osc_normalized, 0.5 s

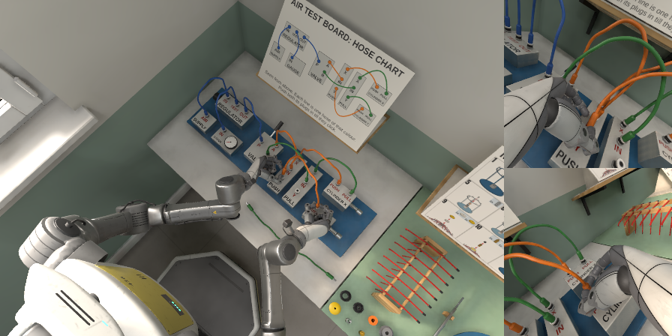R 613 -170 825, 72 45 -53, 50 -86 -5, 0, tips 18 41 121, 20 63 123, 7 48 68, -11 46 60. L 644 1 795, 45 -72 -53, -79 -60 15, 10, tips 17 -32 121, 18 -69 123, 7 -47 79, -11 -44 71. Base. Camera 329 -218 2036, 20 24 -95, 61 -79 -7

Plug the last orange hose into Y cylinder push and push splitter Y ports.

[0.000, 0.000, 0.000, 0.000, 0.000, 0.000, 0.99, 0.000, 0.000, 0.000, 0.000, 0.000, 0.000, 0.000, 0.000, 0.000, 0.000, 0.000, 0.000, 0.027, -0.016, 0.012, -0.031, 0.410, 0.196, 0.78, 0.003, 0.002, 0.004, 0.001, 0.000, 0.001, 0.000, 0.001, -0.003, 0.005, 0.000, 0.003, 0.000, 0.000, 0.000]
